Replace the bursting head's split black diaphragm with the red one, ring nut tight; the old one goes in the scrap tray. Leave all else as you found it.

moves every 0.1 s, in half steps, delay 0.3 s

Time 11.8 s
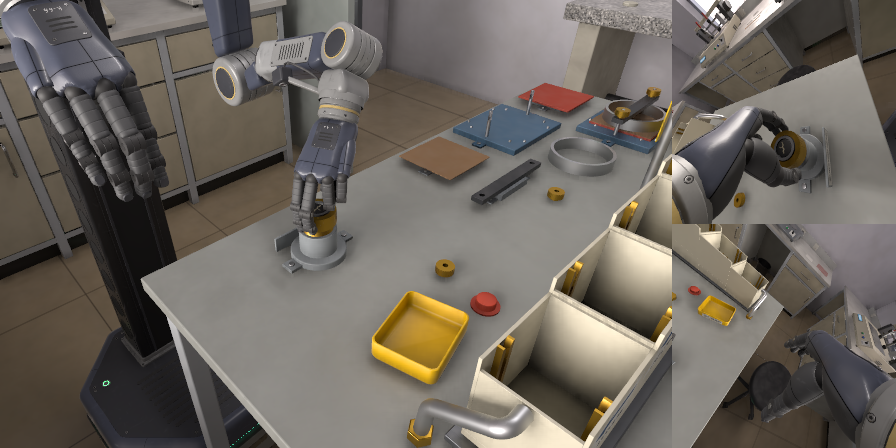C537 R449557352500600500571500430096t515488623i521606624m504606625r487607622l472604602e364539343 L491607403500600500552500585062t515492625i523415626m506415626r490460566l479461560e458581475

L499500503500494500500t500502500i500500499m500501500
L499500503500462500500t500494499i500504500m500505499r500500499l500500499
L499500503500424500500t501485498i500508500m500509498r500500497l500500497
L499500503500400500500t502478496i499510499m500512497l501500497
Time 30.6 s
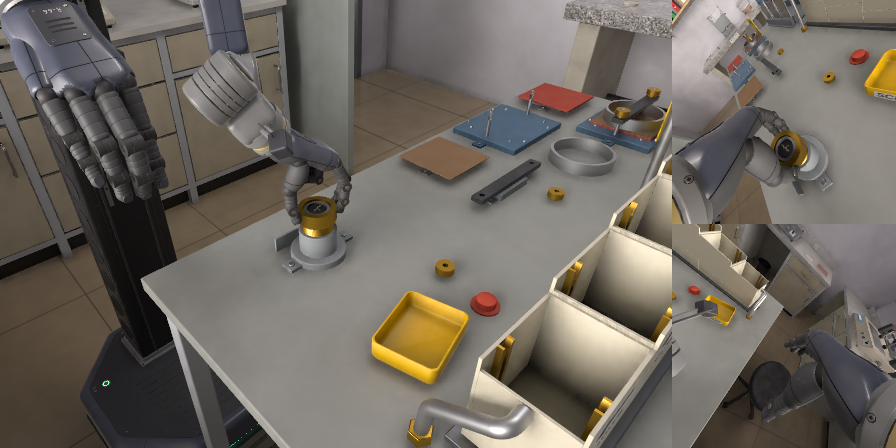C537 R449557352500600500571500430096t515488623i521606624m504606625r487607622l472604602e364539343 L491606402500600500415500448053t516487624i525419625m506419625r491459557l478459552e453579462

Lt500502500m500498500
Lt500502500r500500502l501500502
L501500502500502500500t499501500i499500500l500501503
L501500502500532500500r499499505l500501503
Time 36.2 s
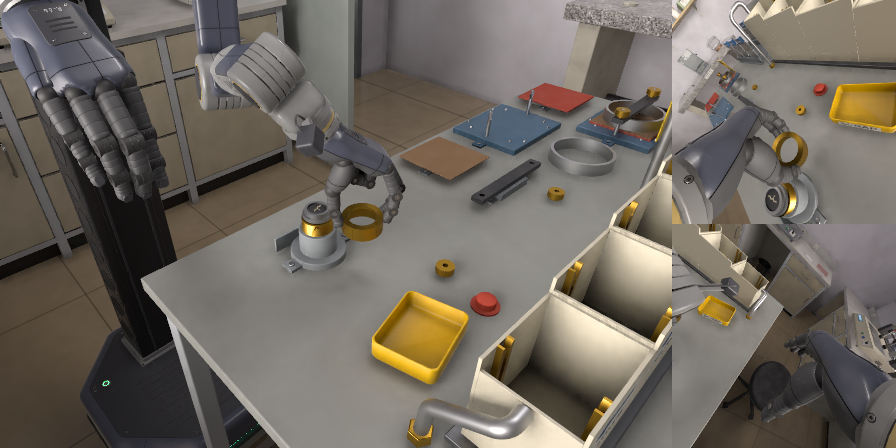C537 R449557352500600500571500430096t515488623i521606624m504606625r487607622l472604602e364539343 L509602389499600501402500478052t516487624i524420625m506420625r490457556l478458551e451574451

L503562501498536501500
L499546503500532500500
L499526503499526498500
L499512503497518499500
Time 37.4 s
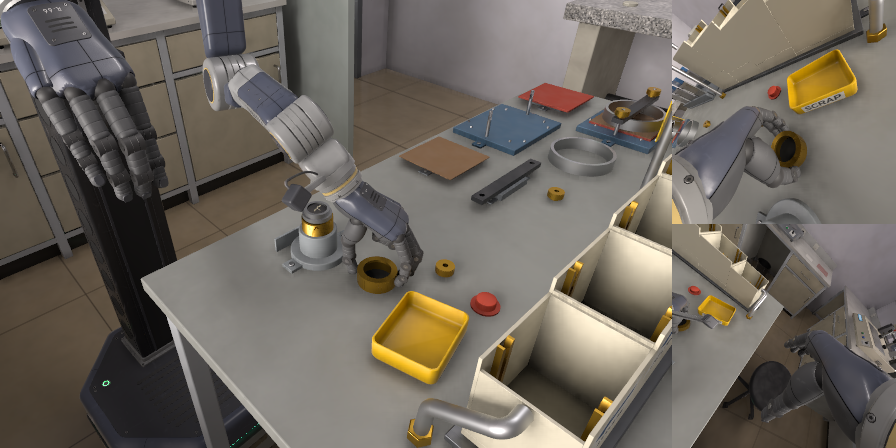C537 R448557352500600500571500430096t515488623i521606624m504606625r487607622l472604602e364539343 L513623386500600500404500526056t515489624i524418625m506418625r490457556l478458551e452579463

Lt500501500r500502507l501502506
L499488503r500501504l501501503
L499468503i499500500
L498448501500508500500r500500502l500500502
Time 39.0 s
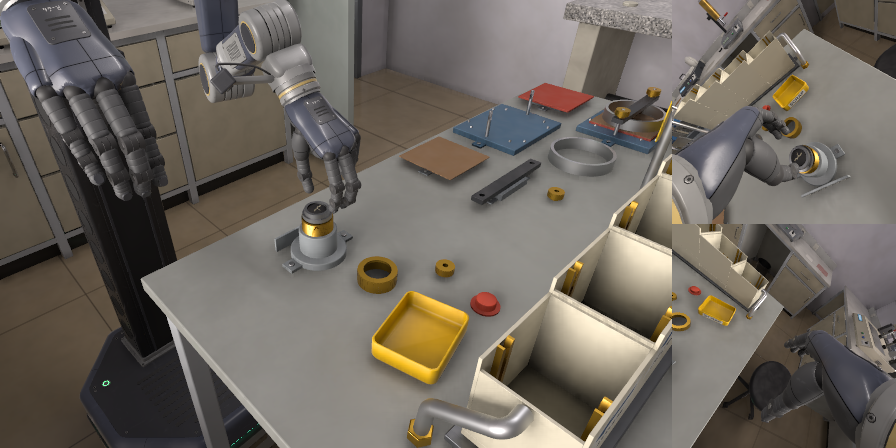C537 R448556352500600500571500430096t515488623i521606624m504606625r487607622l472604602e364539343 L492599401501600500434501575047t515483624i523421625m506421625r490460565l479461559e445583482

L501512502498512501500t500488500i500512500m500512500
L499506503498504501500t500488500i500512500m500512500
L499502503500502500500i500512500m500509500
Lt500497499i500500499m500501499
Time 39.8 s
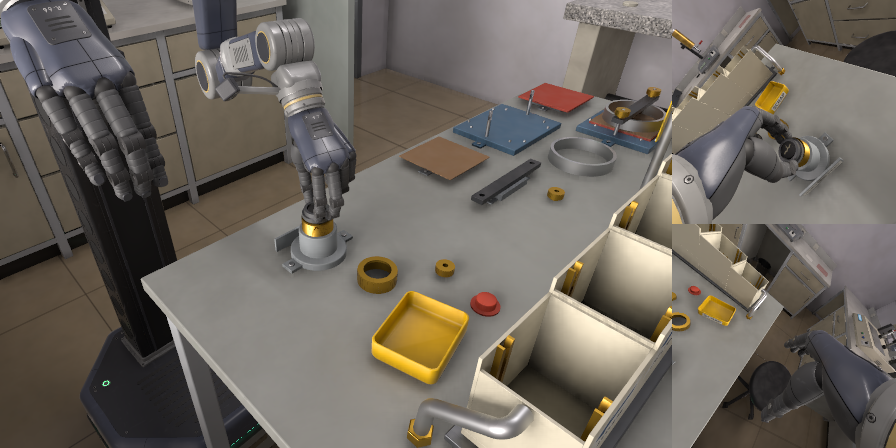C537 R448557352500600500571500430096t515488623i521606624m504606625r487607622l472604602e364539343 L491605402500600500451501587034t515479625i524431626m507430626r490460566l479461560e442583487

L499498503r500500497
L499490503
L499478503r500500497l500500498
L499470503
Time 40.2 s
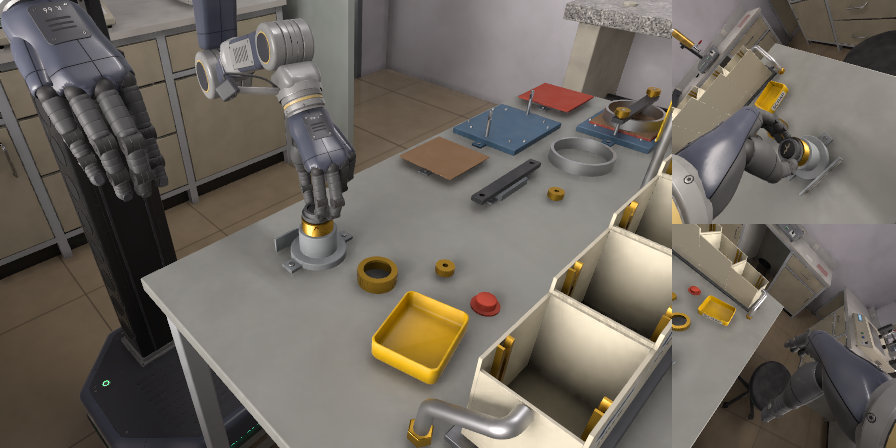C537 R448557352500600500571500430096t515488623i521606624m504606625r487607622l472604602e364539343 L491605402500600500451500587033t515478624i523430625m506429625r490460562l479460556e442583488

L508466504
L534470507r500499498l500499498
L562480513
L583496518
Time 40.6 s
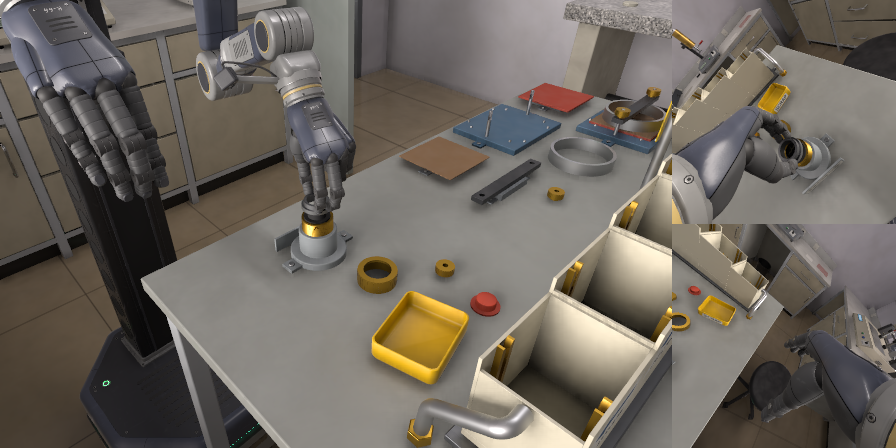C537 R448557352500600500571500430096t515488623i521606624m504606625r487607622l472604602e364539343 L491600403500600500451500587033t515478624i523430625m506429626r490460559l479460554e443583486

L592514519r499499499l500499499
L585532518
L568548516
L543566512t500491498r500498499
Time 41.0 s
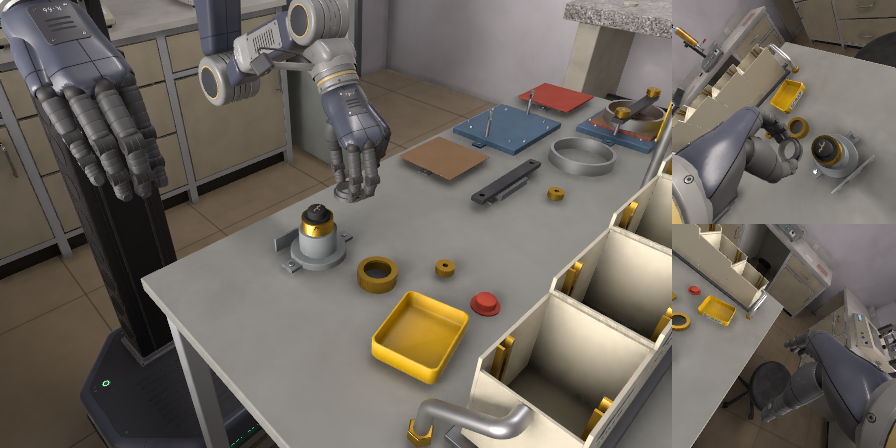C537 R448557352500600500571500430096t515488623i521606624m504606625r487607622l472604602e364539343 L508598406500600500451500587033t515478624i523430625m506429626r490459557l478459552e448582477

L522576507
L508572504
L501560502
L499540503
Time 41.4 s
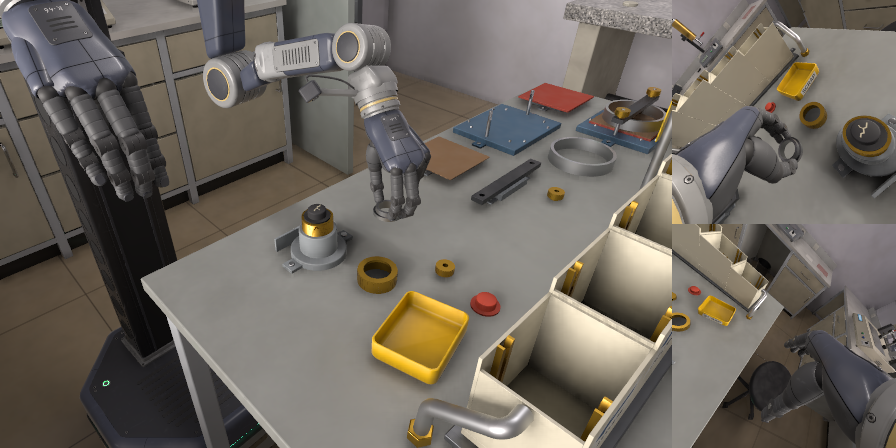C537 R449557352500600500571500430096t515488623i521606624m504606625r487607622l472604602e364539343 L519610408500600500451500587033t515478624i523430625m506429626r490458556l478458551e450582476

L499524503
L498512501
Lt500494499i500503500m500504499
L498502501500496500500t500498500i500501500m500501500
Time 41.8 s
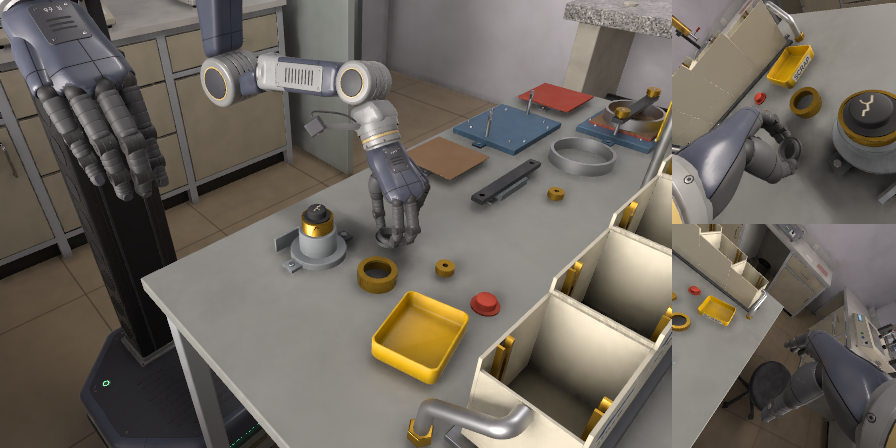C537 R448557352500600500571500430096t515488623i521606624m504606625r487607622l472604602e364539343 L520622408500600500451500587033t515478624i523430625m506429626r490457556l478458551e448582478

L498502501500494500500t500501500i500499500m500499500
Lt500502500i500497500m500497500
Lt500503500i500496500m500495500
L499500503t500505500i500494500m500493500r500501501l500500501
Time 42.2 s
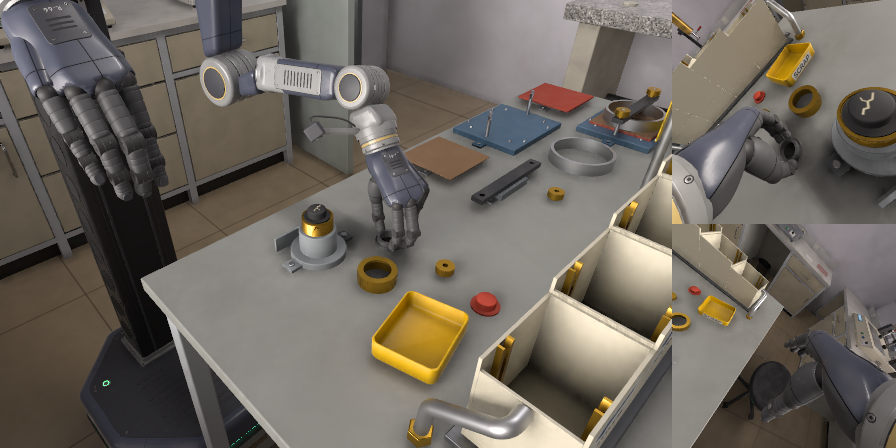C537 R448556352500600500571500430096t515488623i521606624m504606625r487607622l472604602e364539343 L520623408500600500449500586034t514479624i524430625m506429626r490457556l478458551e448582479

Li500495500r500503503l501502503
L499496503t501500500i500499500m501500500r500502506l500501503
L499486503t501498500r500500505l501502505
L499472503m500503500r500500503l500501503
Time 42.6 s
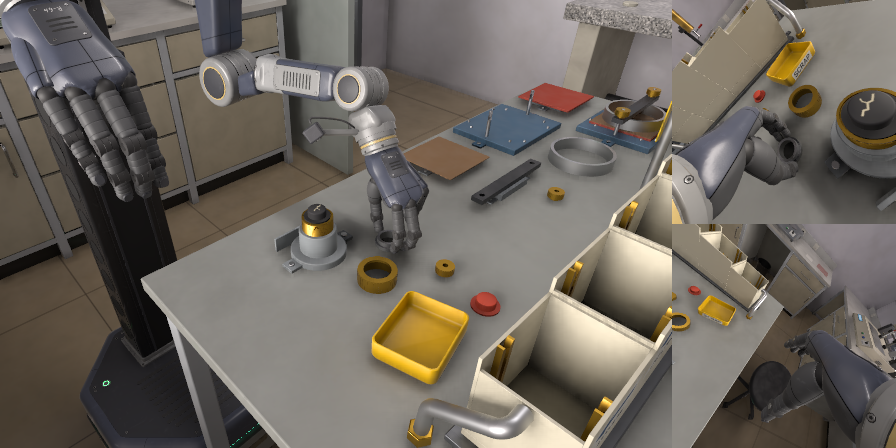C537 R449557352500600500571500430096t515488623i521606624m504606625r487607622l472604602e364539343 L519623408500600500448500586044t514483624i524425625m506423626r490458556l478458552e448582479

L498448501r500500502l500500503
L496426500m500501500r500500502l500500502
L487414499r500500502
L471416496501502502500r500500502
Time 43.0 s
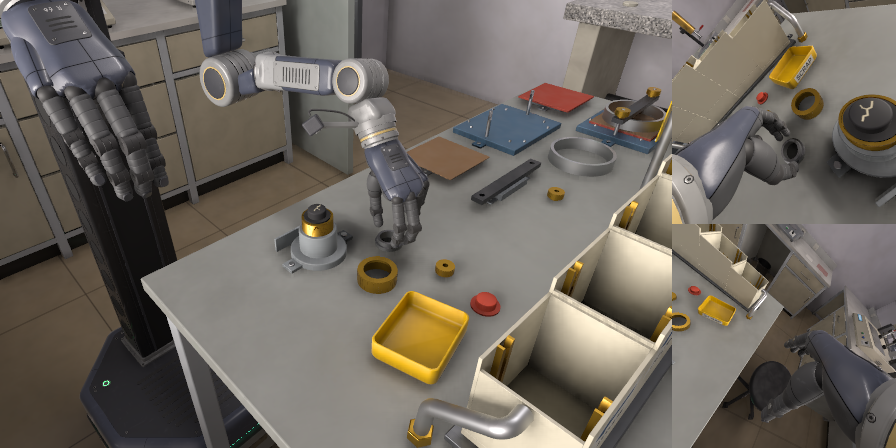C537 R448557352500600500571500430096t515488623i521606624m504606625r487607622l472604602e364539343 L519619408500600500448500586042t515482624i524425625m506425626r490459562l478461556e448582478

L443436491r500500502l501500501
L418460485500502500500
L403482485r500501501
L403498485l500501501
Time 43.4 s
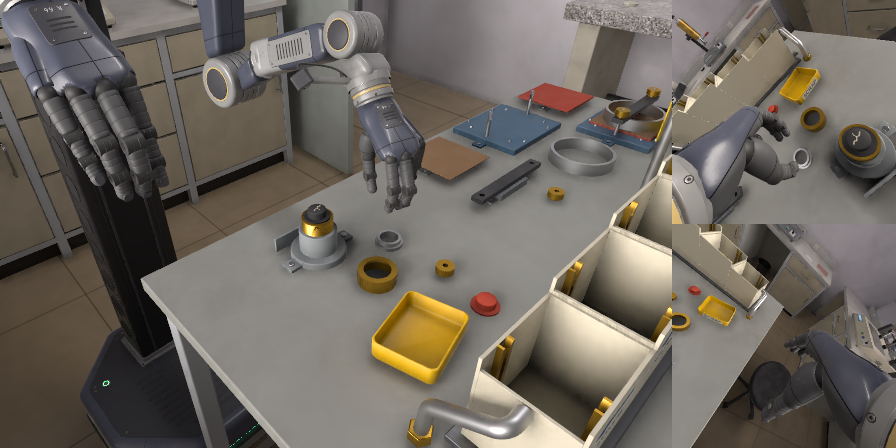C537 R449557352500600500571500430096t515488623i521606624m504606625r487607622l472604602e364539343 L512600407500600500449500586041t515482624i524425625m506425625r490459565l478460558e449582476

L428516488500502500500
L457530494
L482534498
L496528500t500496500i500504500m500505500
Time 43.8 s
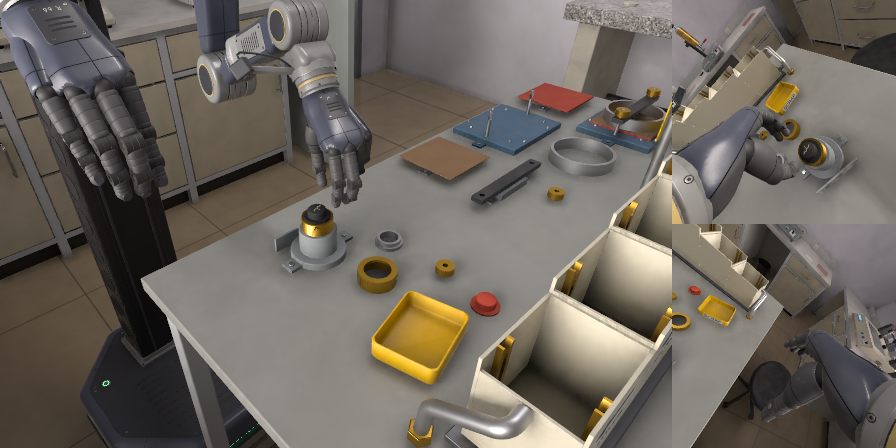C537 R448556352500600500571500430096t515488623i521606624m504606625r487607622l472604602e364539343 L493599403500600500450500587041t515482624i524425625m506425625r490460566l479461560e444583484

L501516502t500495500i500505500
L499508503i500505500m500506500
Lt500496500i500505500m500506500
L499500503t500496500i500505500m500506500
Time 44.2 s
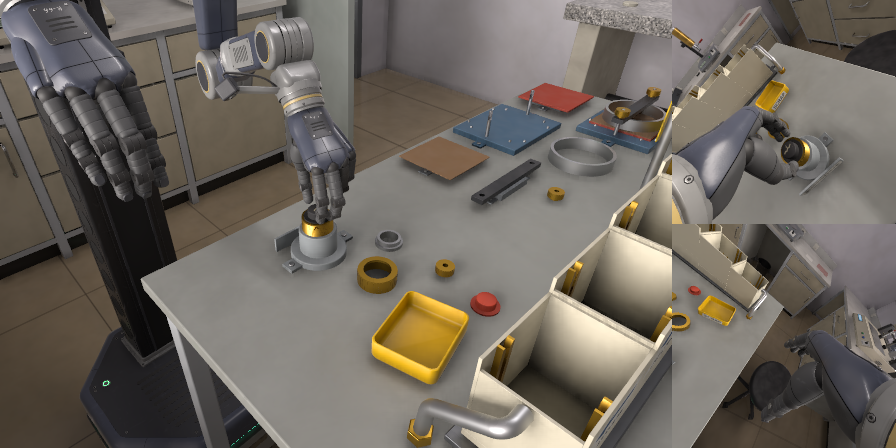C537 R449557352500600500571500430096t515488623i521606624m504606625r487607622l472604602e364539343 L491605402500600500450500587038t515480624i524427625m506428626r490460566l479461560e442583487

Lt500496500i500505500m500506500
Lt500496500i500505500m500506500
Lt499500500i500505500m500501500
Li500505500m500500499
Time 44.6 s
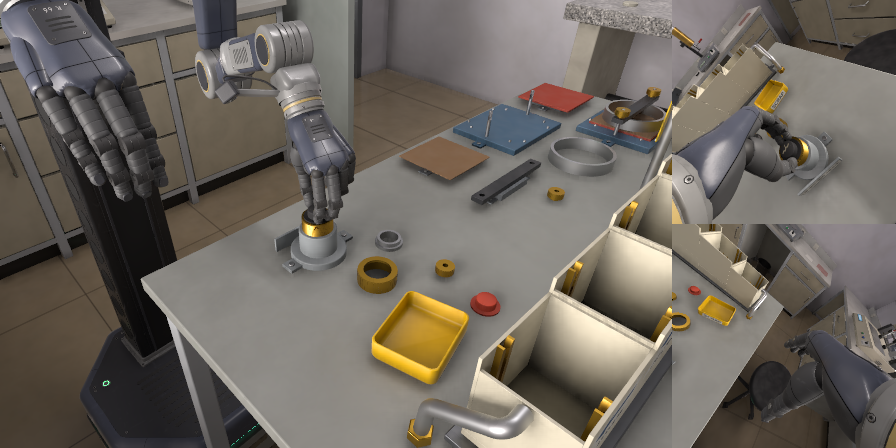C537 R448557352500600500571500430096t515488623i521606624m504606625r487607622l472604602e364539343 L491606402500600500450500587025t515475624i524434625m506435626r490460566l479461560e442583488

Lt500495499i500501499m500503498
L499490503t501490498i499503499m500506498r500499498l500499498
L502480499500502500500t501489497r500500497l501500497
L517472481500508500500t501490498i499504499l501499497
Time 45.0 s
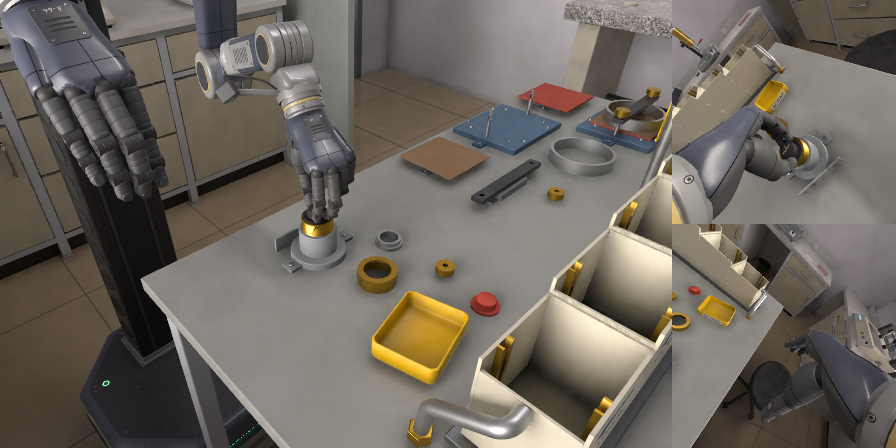C537 R448557352500600500571500430096t515488623i521606624m504606625r487607622l472604602e364539343 L491605402500600500450500587024t515475625i524437626m507435626r490460566l479461560e442583488

L534476458500512500500t501491498r500500497l501499497
L547490438500514500500m499506498r500500497
L554502427500514500500l500500498
L558508425500514500500r500500497l500500498e541480419
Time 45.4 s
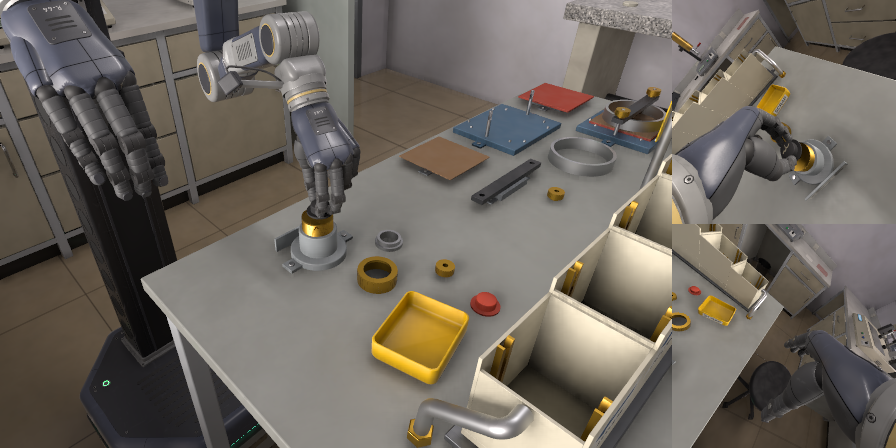C537 R448556353500600500571500430096t515488623i521606624m504606625r487607622l472604602e364539343 L493601399500600500454500589021t515473624i524436626m507436626r490460563l479461557e444583484

L558512425498514501500
L557514424497514499500r500499497l500499498
L558514425497512499500
L558516425499514498500
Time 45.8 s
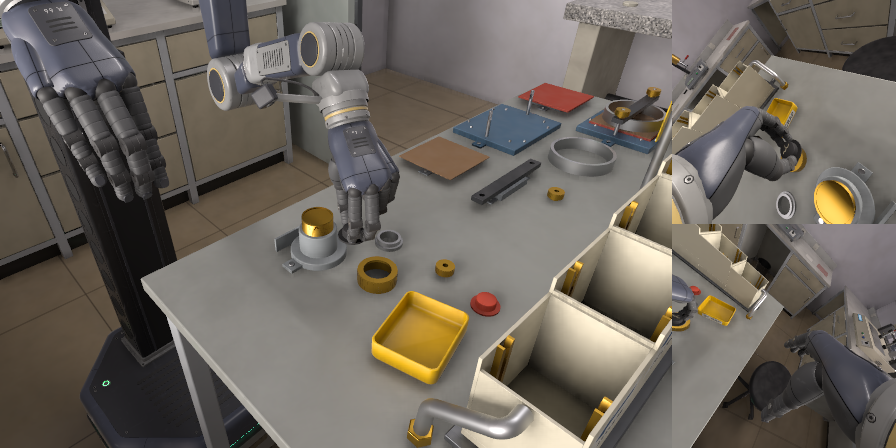C537 R449557352500600500571500430096t515488623i521606624m504606625r487607622l472604602e364539343 L507603381499600501465499594021t516473624i523437625m506437626r490460559l479460554e456578463

L556516426499514498500t500491498r499499498l500499498
L547518438497514499500
L536518453497514499500
L522518473497512499500r500498499
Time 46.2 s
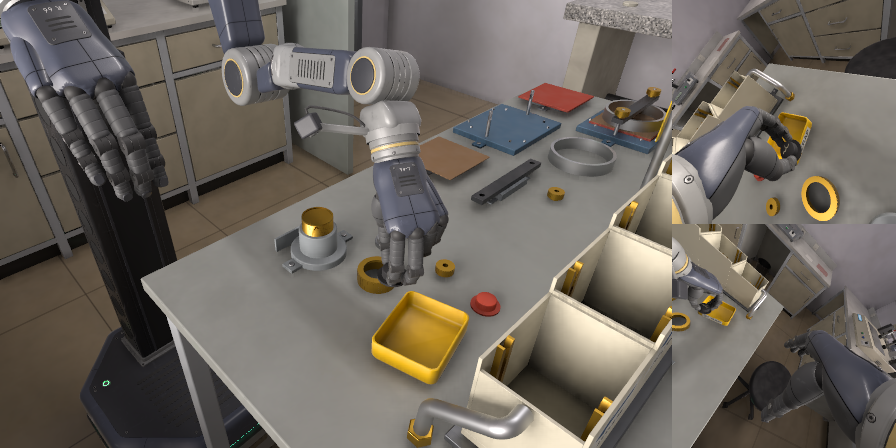C537 R448557352500600500571500430096t515488623i521606624m504606625r487607622l472604602e364539343 L520607364499600501475499597021t515473624i523437625m506437626r490459557l479459552e468568448

L509514490497510499500
L502510499499506498500
L501506502
L499502503
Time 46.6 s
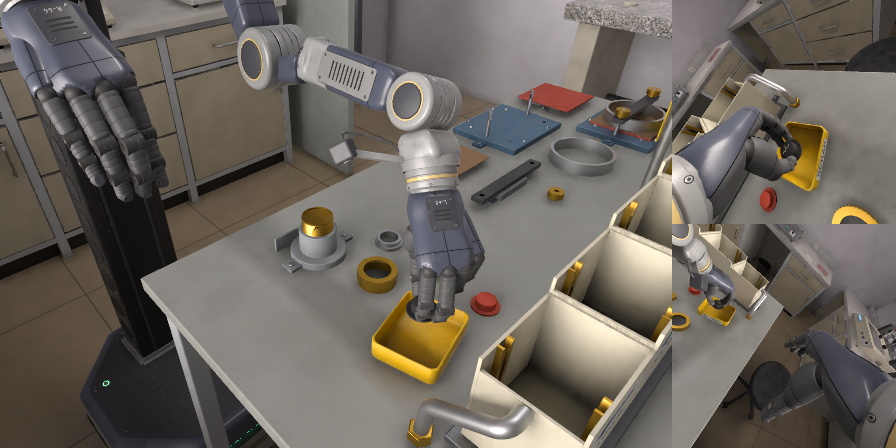C537 R448557352500600500571500430096t515488623i521606624m504606625r487607622l472604602e364539343 L526610357499600500484500599021t515473624i523437625m506437626r490458556l478458551e474561442

hold
hold
L497516503
L497534503
L498540505
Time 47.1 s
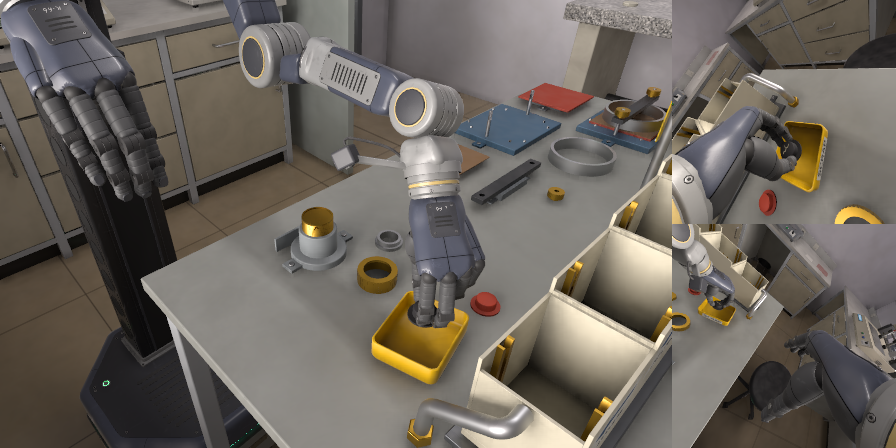C537 R448557352500600500571500430096t515488623i521606624m504606625r487607622l472604602e364539343 L526612356500600500485500599021t515473624i523437625m506437626r490457556l478458551e475560442

L500534504
L498524505
L497514503
L499508503
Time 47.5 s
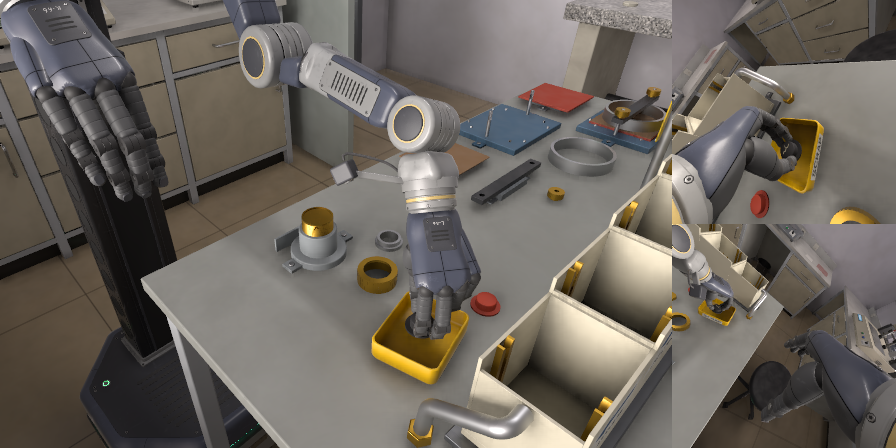C537 R448557352500600500571500430096t515488623i521606624m504606625r487607622l472604602e364539343 L526618357500600500485500599021t515473624i523437625m506437626r490457556l478458551e475561442

L499504503t499493499m500503499
L499500503500498500500t500498500i500501500m500501500
L499500503500496500500t500501500i500499500m500499500
L499500503500496500500t501502500i500497500m500498500
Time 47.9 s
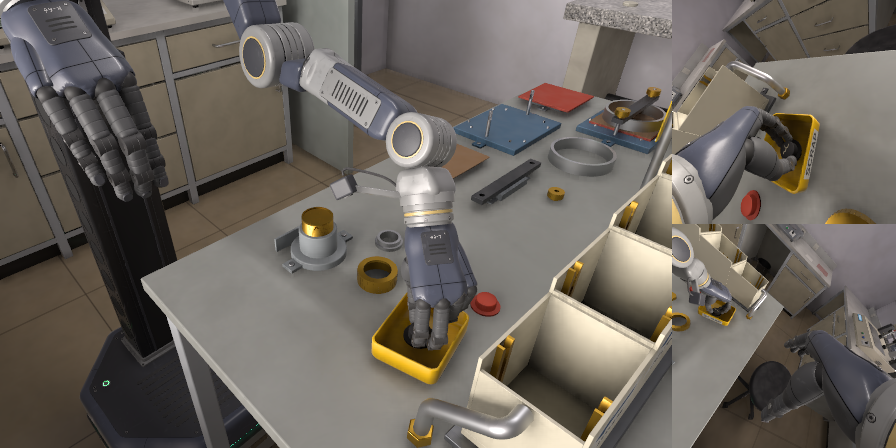C537 R448557352500600500571500430096t515488623i521606624m504606625r487607622l472604602e364539343 L526622357500600500485500599021t515473624i523437625m506437626r490457556l478458551e475560442

Lt500503500i500496500m500496500
Lt500504500i500495500m500495500
Li500495500m500492500r500502504l500502504
Lt500501500m500493500l500501503
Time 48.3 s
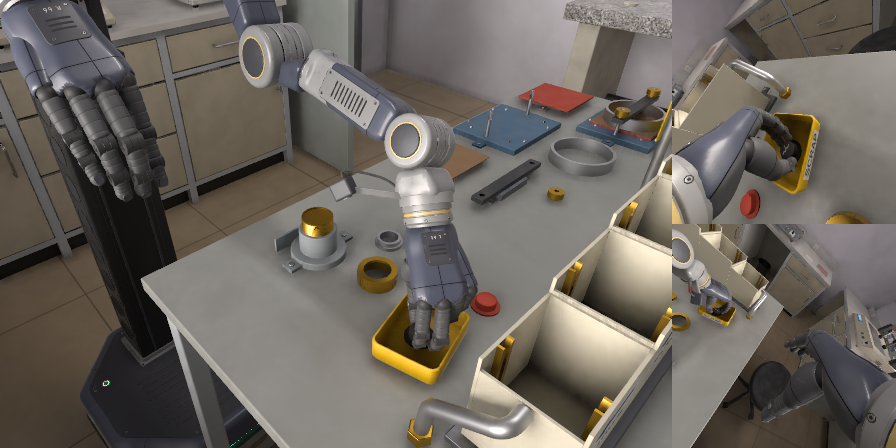C537 R448557352500600500571500430096t515488623i521606624m504606625r487607622l472604602e364539343 L526622357500600500483500599024t515475625i524435626m506436626r490457556l478458551e475561442

L499490503t500499500m500494500r500502507l501502506
L499478503r500500504
L499468503m500501500r500500503l500500503
L500464504t500502500i500497500m501500500r500500502l500500502
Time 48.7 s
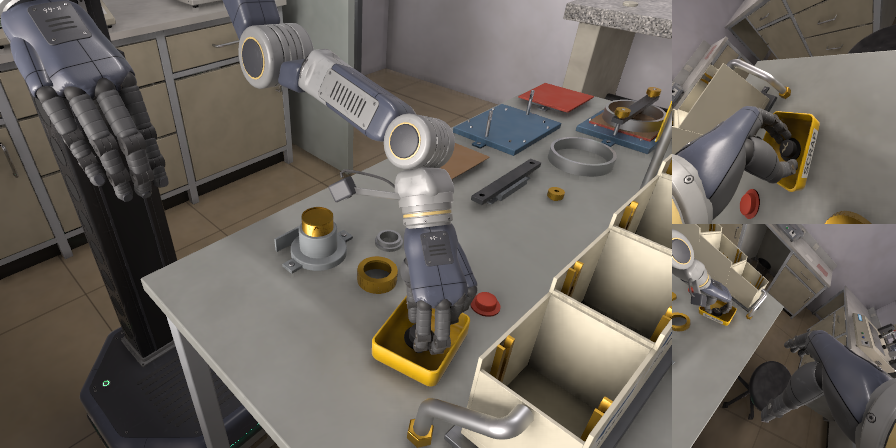C537 R448557352500600500571500430096t515488623i521606624m504606625r487607622l472604602e364539343 L526622357500600500483500599034t515478625i524429625m506428625r490459559l478460554e475561442

L518462515500488500500t500505500i500495500m500497500r500500502l500500502
L545462528500472500500t500505500i500495500r500500502
L567470544500466500500r500500502
L581482553500466500500
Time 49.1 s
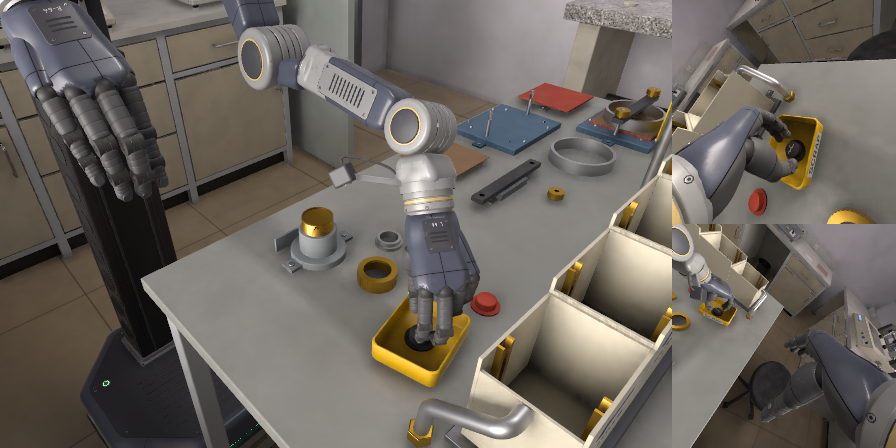C537 R448557352500600500571500430096t515488623i521606624m504606625r487607622l472604602e364539343 L526616357500600500483500599034t515477625i524429626m506427625r490459563l478460557e474561442

L581492553500464500500r500501501
L572498544500464500500
L547504530500468500500
L523510517499472498500
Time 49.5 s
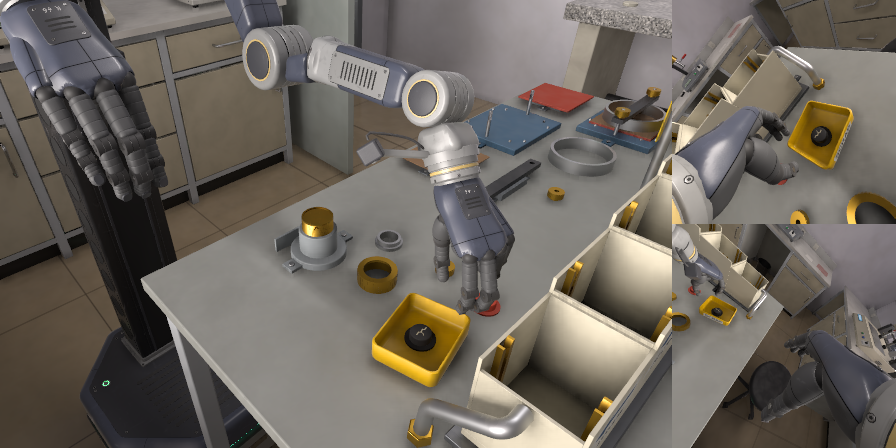C537 R448557352500600500571500430096t515488623i521606624m504606625r487607622l472604602e364539343 L542610367500600500457500590043t515482625i524424626m506424625r490459566l478461559e478562446

L507512508499480498500
L501506502500490500500
L498502501500496500500
hold
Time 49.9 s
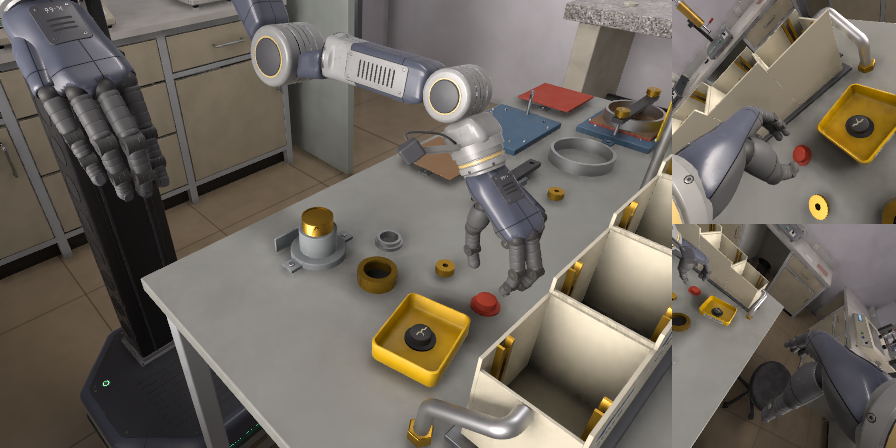C537 R449557352500600500571500430096t515488623i521606624m504606625r487607622l472604602e364539343 L551612372500600500438500578044t515482625i524424626m506424625r490460566l478461559e478562446

hold
hold
L497516503t500497500i500501500m500501500
L497532503t500493499i500503499m500503499r500500499l501500499
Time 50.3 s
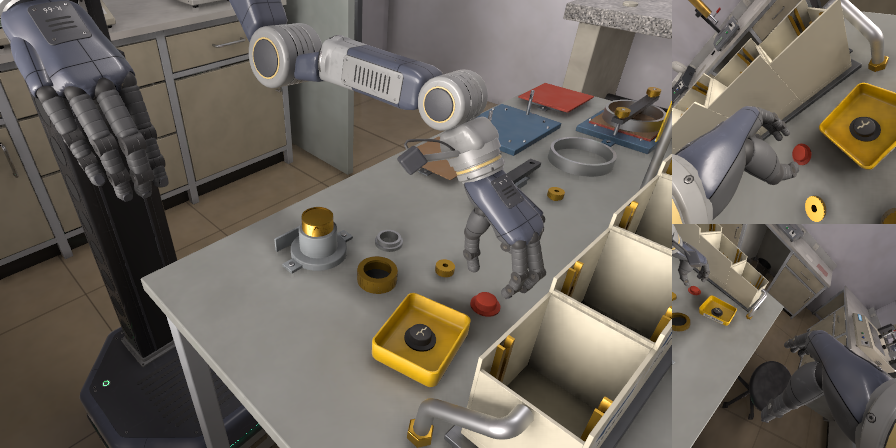C537 R448557352500600500571500430096t515488623i521606624m504606625r487607622l472604602e364539343 L551613372500600500435500576044t515482625i524424626m506424625r490460566l478461559e478562446

L499538503t500497500i500502500m500501500r500499500l501500500
L500534500t500501500m500501500r500500501l500500501
L499524503r500500501
L499514503t500497500i500504500m500504500
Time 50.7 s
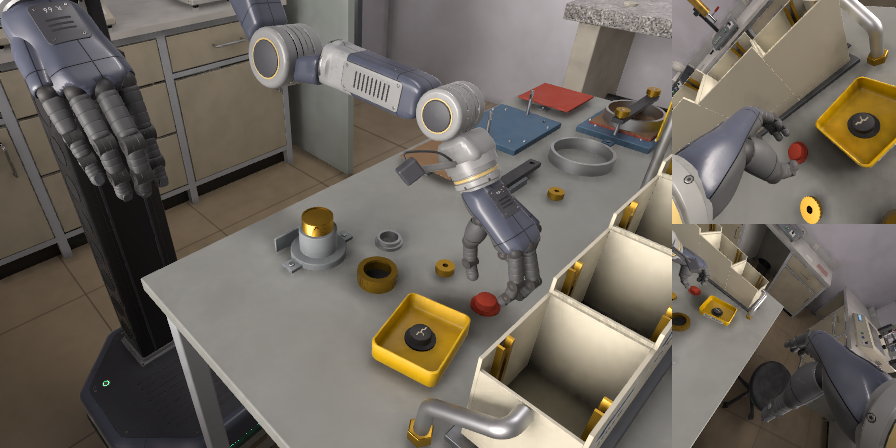C537 R448557352500600500571500430096t515488623i521606624m504606625r487607622l472604602e364539343 L551617372500600500435500576038t515478624i524426625m506425625r490460566l479461559e478562446

L499508503t500495500i500505500m500504500
L499504503i500505500m500504500
Lt500495500i500505500m500504500
Lt500496500i500505500m500504500
